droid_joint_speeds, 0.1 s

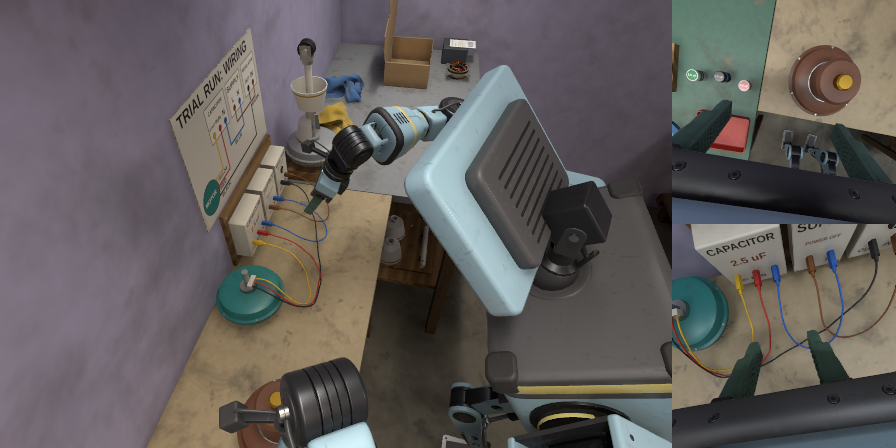R joints 127 58 -87 108 74 -80 51, 587 -302 185, 49 0 -87, 1 -100 1, 51. L joints 149 61 -87 115 104 -102 55, 454 295 298, 25 0 -97, -1 -100 0, 110. Torso joints 379. Base. Camera 346 452 922, 16 -67 -72, -98 -22 -2

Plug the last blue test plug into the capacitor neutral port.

done
